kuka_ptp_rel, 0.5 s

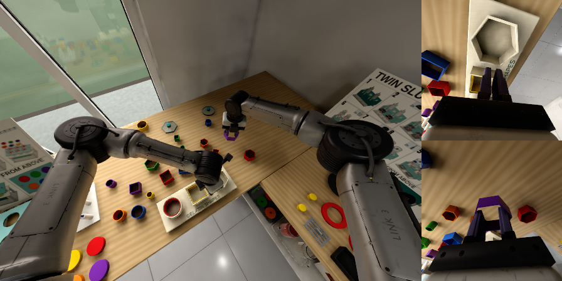R joints 92 12 -109 67 99 -74 53, 628 -54 96, 0 0 -100, 0 -100 0, 27. L joints 86 22 -103 119 79 -79 49, 381 26 75, 0 0 -100, -76 -65 0, 7. Torso joints 312. Base. Camera 229 7 628, 54 5 -84, 10 -100 0

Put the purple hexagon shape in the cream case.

R: PTP_REL {A1 1.09, A2 2.77, A3 -0.25, A4 10.64, A5 -2.17, A6 1.04, A7 6.76}
R: GRIP(30.4)
L: PTP_REL {A1 0.47, A2 5.95, A3 -0.04, A4 -1.43, A5 0.69, A6 0.78, A7 -6.36}
L: GRIP(8.7)
